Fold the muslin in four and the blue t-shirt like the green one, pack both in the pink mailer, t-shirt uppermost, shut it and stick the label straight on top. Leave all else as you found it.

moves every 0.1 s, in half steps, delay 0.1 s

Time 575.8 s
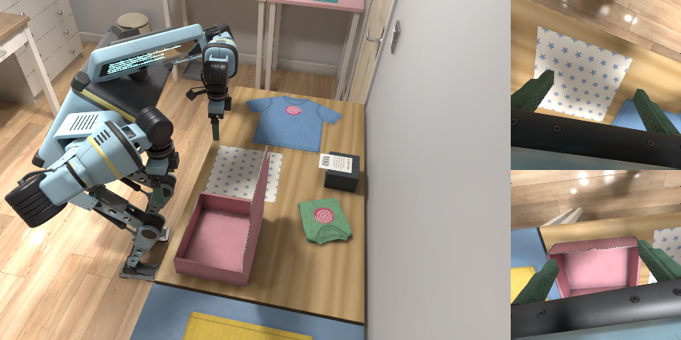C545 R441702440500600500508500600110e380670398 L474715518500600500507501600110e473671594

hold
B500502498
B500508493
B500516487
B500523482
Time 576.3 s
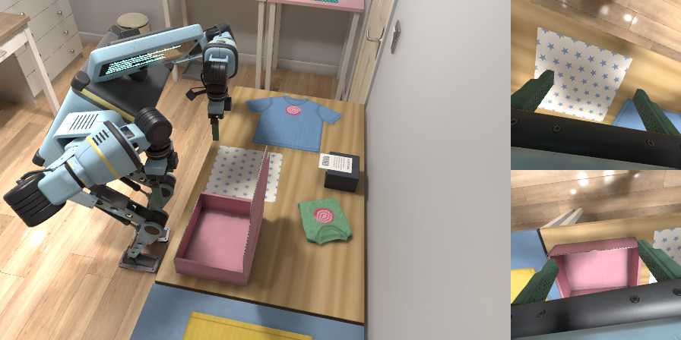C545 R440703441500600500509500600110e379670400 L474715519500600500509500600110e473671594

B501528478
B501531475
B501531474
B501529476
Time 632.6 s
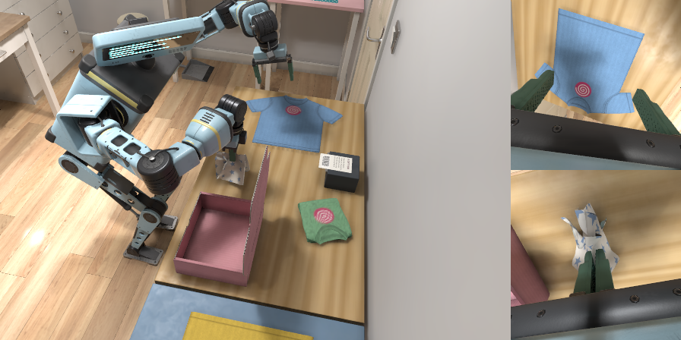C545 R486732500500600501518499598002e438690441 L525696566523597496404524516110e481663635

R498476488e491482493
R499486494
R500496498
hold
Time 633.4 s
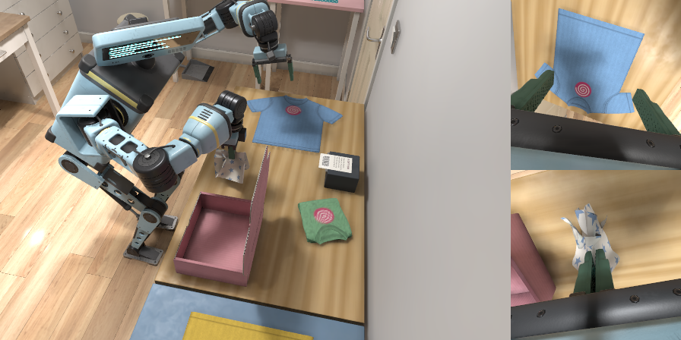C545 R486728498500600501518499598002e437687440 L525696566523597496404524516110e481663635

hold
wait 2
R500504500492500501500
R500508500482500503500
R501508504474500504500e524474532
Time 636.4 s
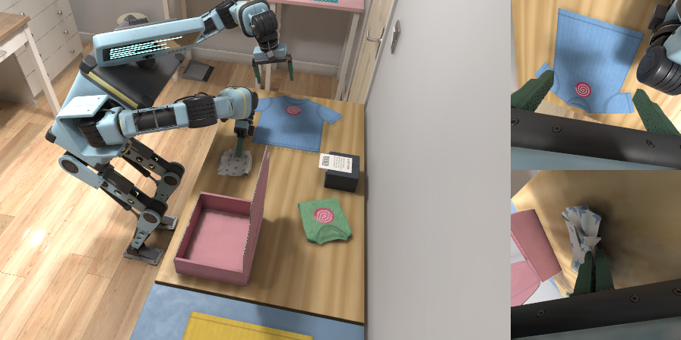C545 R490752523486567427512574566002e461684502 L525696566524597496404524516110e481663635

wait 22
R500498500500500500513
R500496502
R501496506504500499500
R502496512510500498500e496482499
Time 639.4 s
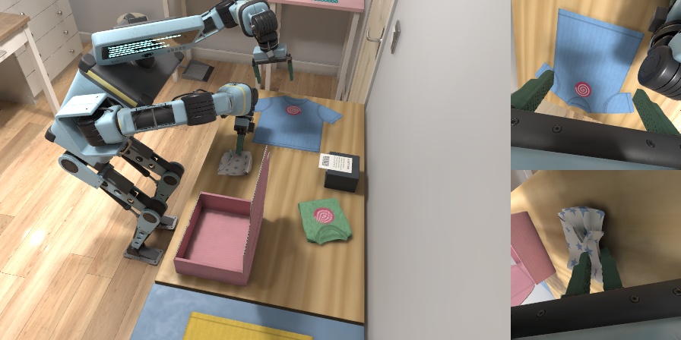C545 R491750526487575435514566574015e460680501 L525697566523597496404524516110e481663635

R506478521522500496500
R503476520524500496500
R503466518524500496500
R503458516526500496500
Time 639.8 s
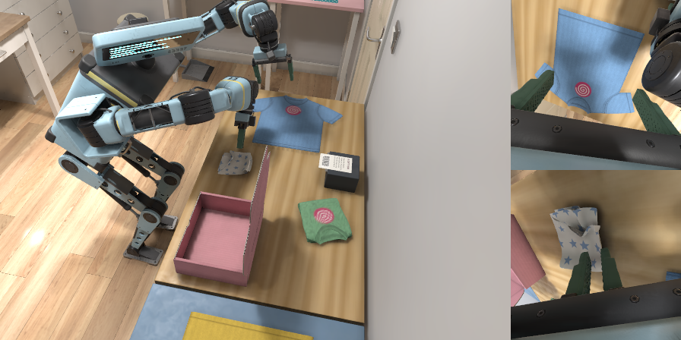C545 R492746531490585448515553583015e459676497 L525696566524597496404524516110e481663635

R502450514528500495500
R502446510528500495500
R501442506528500495500
R501442506528500495500
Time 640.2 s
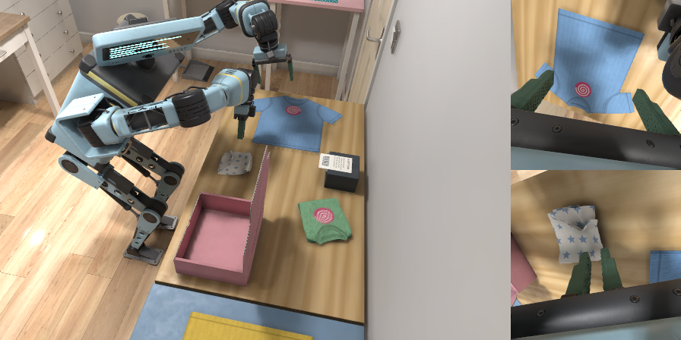C545 R492735534493594466517535592015e456671488 L525696566523597496404524516110e481663635

R501446504528500495500
R500456502524500496500
R500466500520500497500
R500474500516500497500
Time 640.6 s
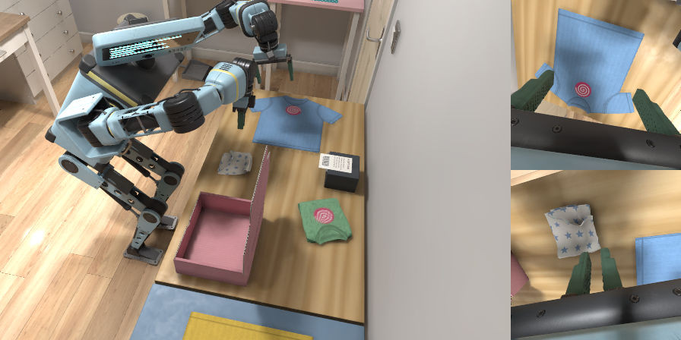C545 R493723535497599485518515597015e453667478 L525696566524597496404524516110e481663635

hold
R500496500502500500500
hold
hold
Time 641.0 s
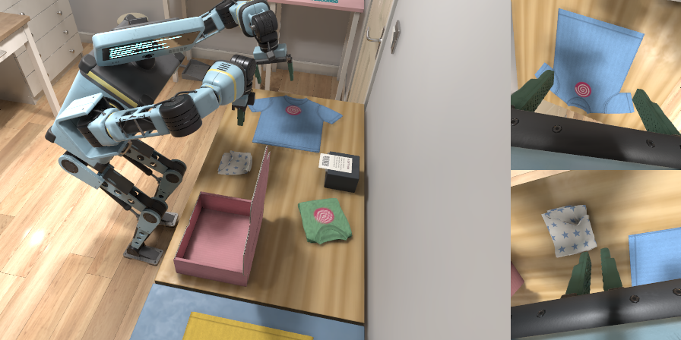C545 R492720535498600493518507598015e451667474 L525696566523597496404524516110e481663635

hold
B501503500
B502508501
B503514502
B504520502
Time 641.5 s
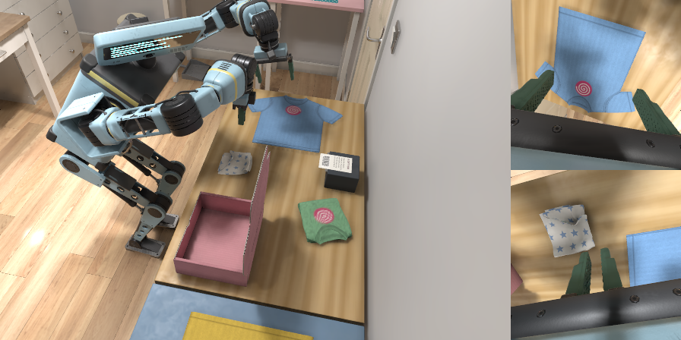C545 R493720536498600493518507598015e452667476 L526696568524597496404524516110e482663636

B505524502
B507528503
B507532504
B508534504
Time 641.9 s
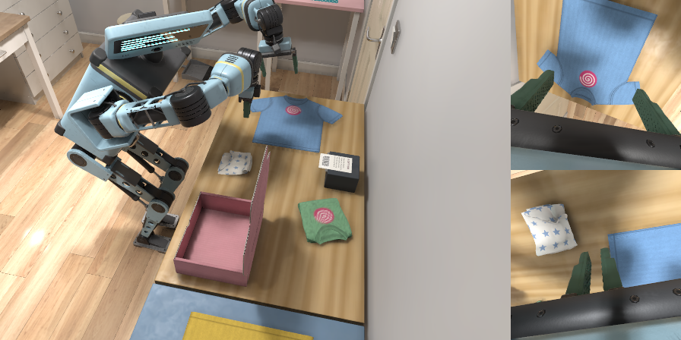C545 R499720548499600493517508598015e457667486 L531696579524597496404524515110e485663646

B508535504
B508535503
B508535503
B507533504
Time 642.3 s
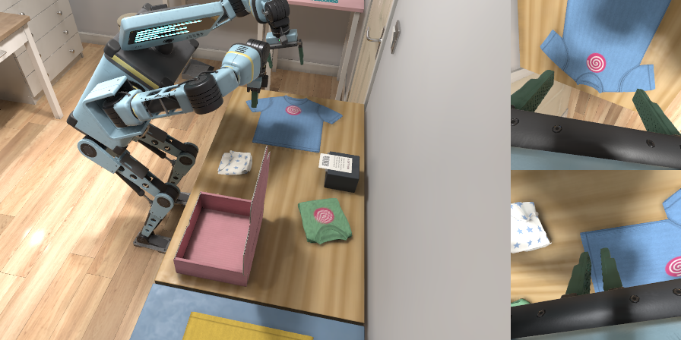C545 R506720564499600492516508598015e465667501 L537696596524597496404524514110e491663662

B507531504
B506527503
B505523502
B504518502
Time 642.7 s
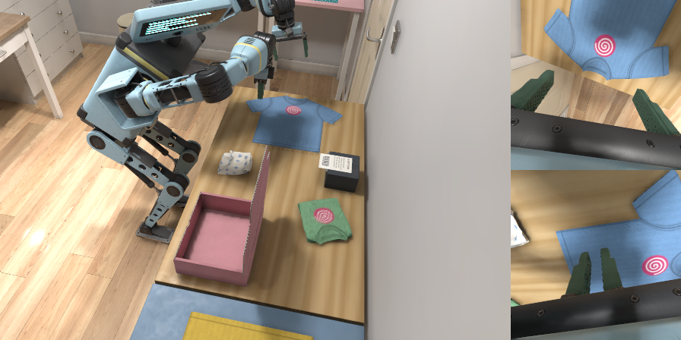C545 R512720578499600492515508599015e472667515 L543696610524597496404524513110e496663676

B503513501
B502507501
hold
hold
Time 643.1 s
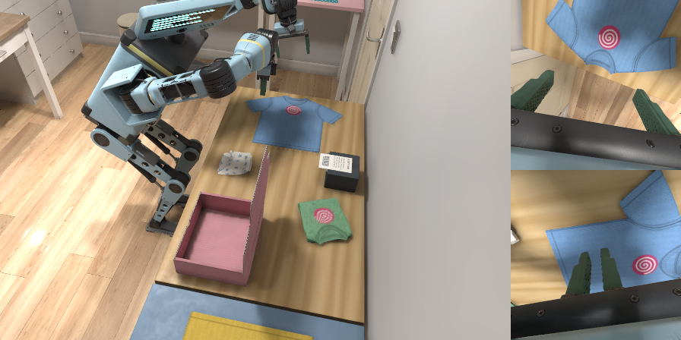C545 R514720583499600492514508599015e475667521 L545696615524597496404524513110e498663682

hold
R500500500
hold
hold
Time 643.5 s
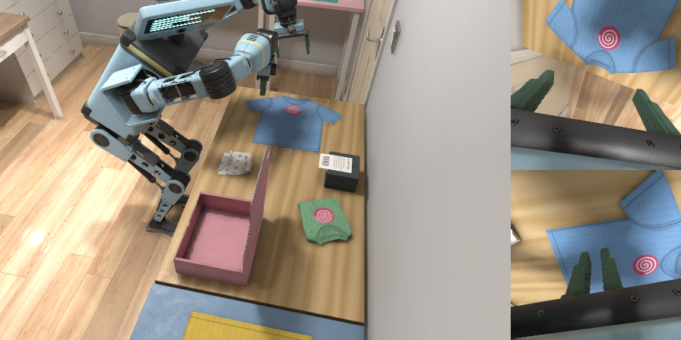C545 R514720582499600492514508599015e475667520 L545696614524597497404524513110e498663682

hold
R501504496500508500540 L498510500500500502492
R503510491500518500540 L496520501
R504514487502520498538 L496524501500500502492
R504512487502522498500 L496524501501502504500
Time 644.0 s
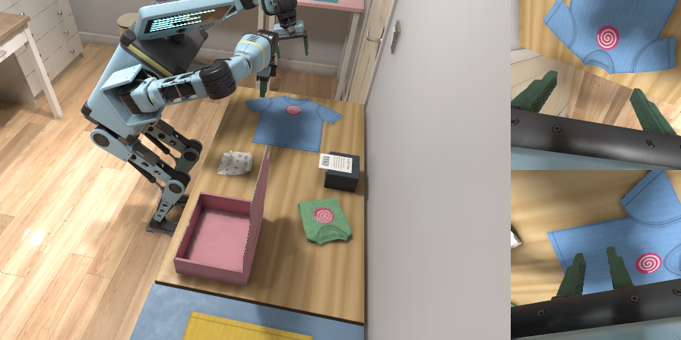C545 R514721581498600492521508598038e475667520 L544698614523597497404523513102e499664682

R502512487500522500500 L494526501501502504492
R502514487500524500500 L494528501501500504500
R504516487502526498500 L494528501501500504492
R504516485502526498500 L494530501501502504500
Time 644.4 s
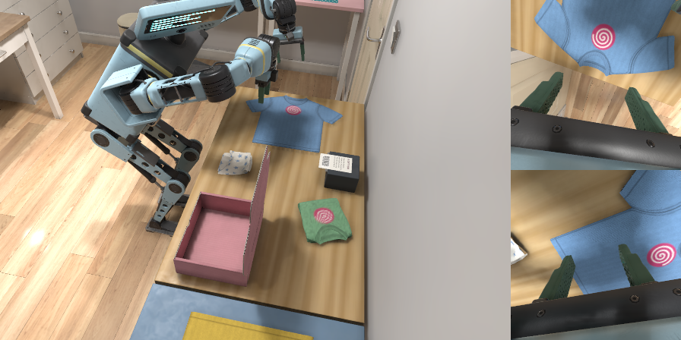C545 R515724578498600493537507593062e474668517 L543704615520598497403520514087e500667684

R503516483502528498500 L494532501501502504492
R505516483502530498500 L494534501501500504500
R505518483500532500500e496500490 L492536501501500504492
R505520483500534500500e494498489 L492536501501502506500
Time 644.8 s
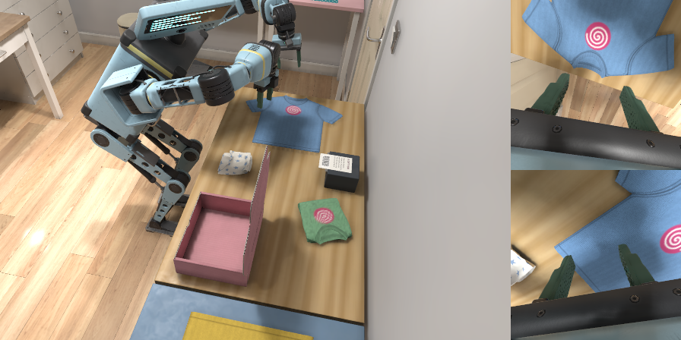C545 R516727575498600495556505582062e474670514 L542711615517598498403517514071e501670685

R505518481502534498500 L492538501501502506500
R505520479502534498500 L492542501501502506500
R507522481502536498500 L492540501501502506500
R507522481502536498500 L492540501501500506500
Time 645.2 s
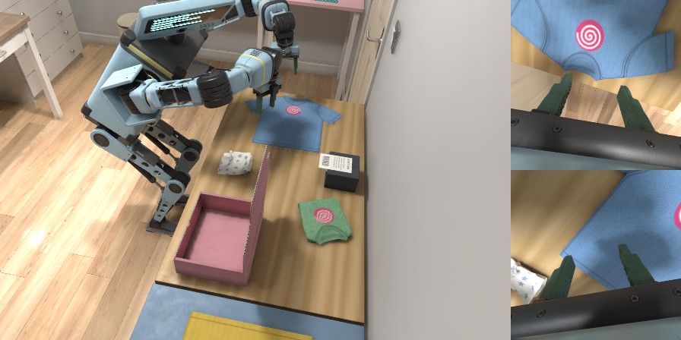C545 R517732571498600496576504565062e473670511 L540720615513599498402513516063e502674686

R505520481502536498500 L492540499501500504500
R505520479500536498500 L492540499501502504500
R505520481500534498500 L492538501501502506500e502510502
R505520483502532498500 L492538501501502506500
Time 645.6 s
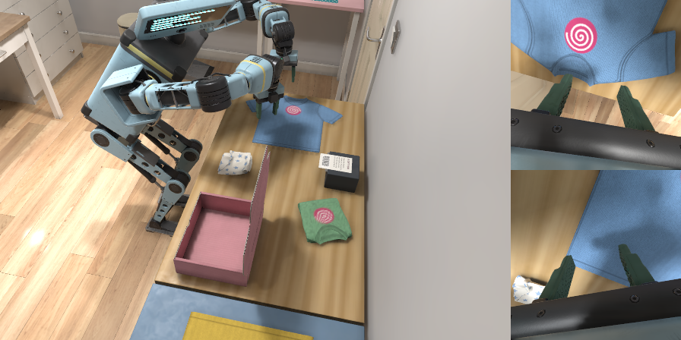C545 R518736566498600497591503541062e472672508 L538729615510600499402510517063e503679686

R505518483502532498500e494500489 L492536501501502504500
R505518481502532498500e494498491 L492536501501500504500
R505516483502530498500 L494532501501500504500
R506516485500526500500 L494530501501502504500
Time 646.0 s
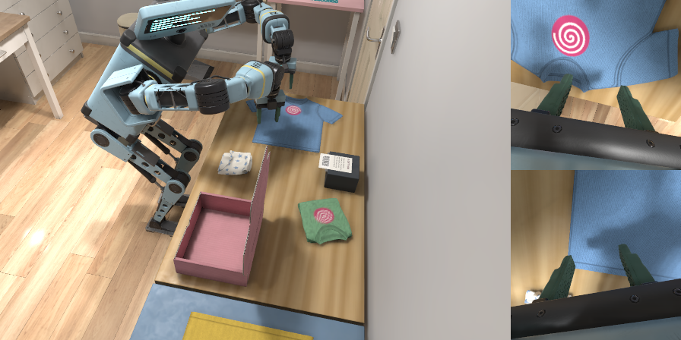C545 R519740563499600499598501518062e471672505 L536737615506600499402506518063e504681687

R504514487500524500500 L494530501501502504500
R504514487502524498500 L494528501501500504500
R504514487502524498500 L494526501501500504500
R502514487500522500500 L496524501
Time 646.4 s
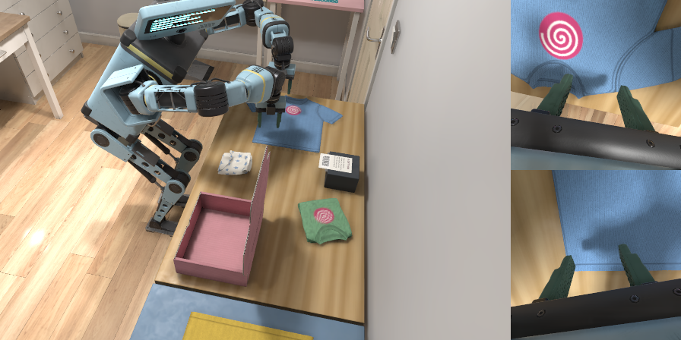C545 R520744560500600500600500498062e470674504 L535743616503600500402503519063e505685687

R502512489500520500500 L496522501501500504500
R504510489500518498500 L496520501
R503506493500510498500 L496512501500502502500
R500502498500504500500 L498504500
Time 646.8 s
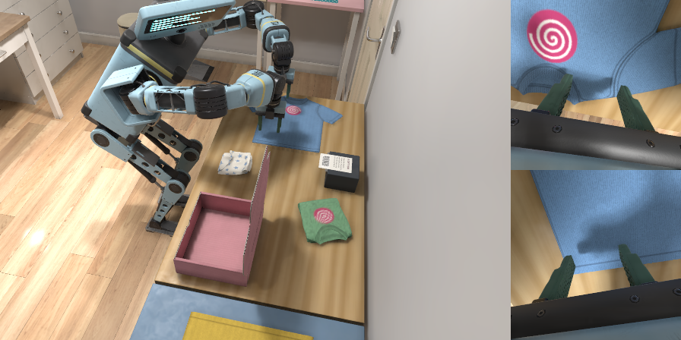C545 R521746557500600500598500482062e470675502 L534748616500600500402500519063e505687687

hold
hold
R500506498 L500506498
R501514496 L500514498
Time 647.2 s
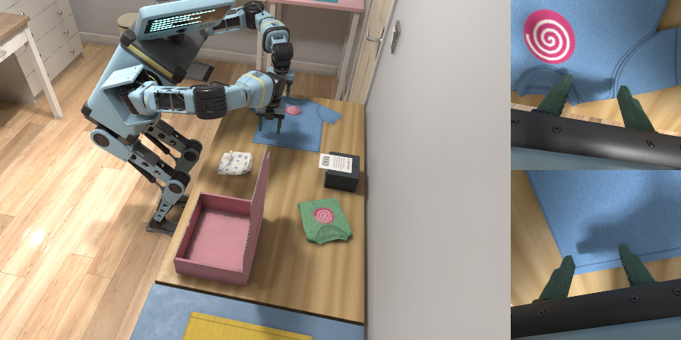C545 R521747557500600500598500480062e470675502 L534749616500600500402500520063e505688687

R501520494 L500522498
R499524492 L499524496
R499522494 L499522496
R499516496 L500516498
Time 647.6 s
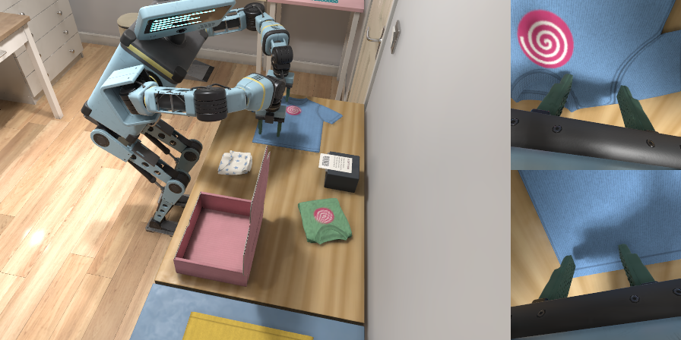C545 R521751555500600500598500481062e470677501 L533753615500600500402500519063e506690686

R500508498
L500502500
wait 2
R500502500 L500502500
R500504500 L500506500
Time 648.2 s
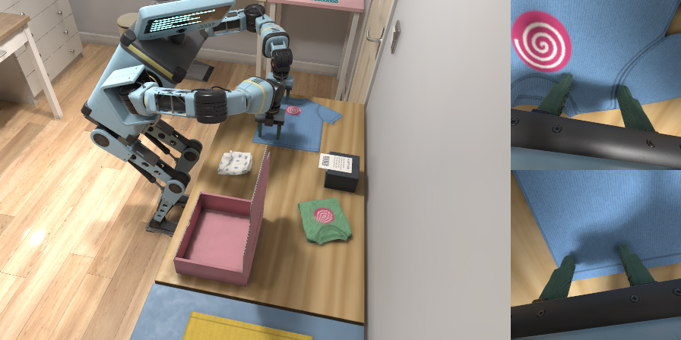C545 R521753555500600500598500481062e470678501 L533755615500600500402500520063e506691686

R500508500 L500508500
R500510500 L500508500
R500508500 L500508500
R500508500 L500508500500500500497
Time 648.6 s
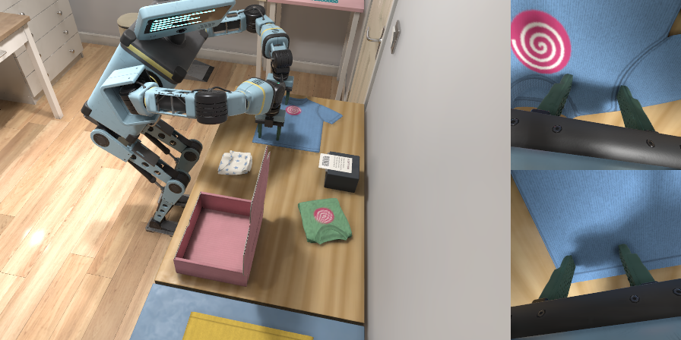C545 R521754555500600500598500481062e470679501 L533756615500600500402500520063e506692686

R500510500 L500510500500500500508
hold
hold
hold
hold
